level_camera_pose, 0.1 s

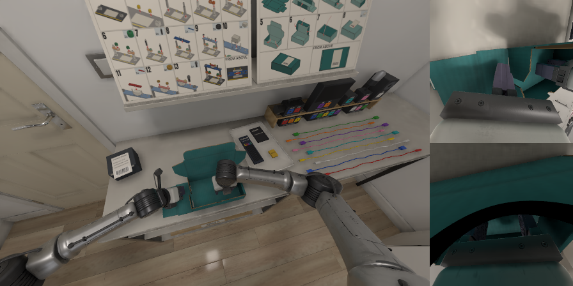R 40 656 220, 0 100 0, 97 0 25, 59. L -149 641 202, 44 76 48, 87 -49 -2, 0. Base. Head -14 54. Camera 670, 0 81 59, 100 0 0
R510664305500600500597500525059 L463660300544576548587451498000 B500500500 E500500

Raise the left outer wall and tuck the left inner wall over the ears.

R510667305500600500597500525059 L456659298536585538591458506000
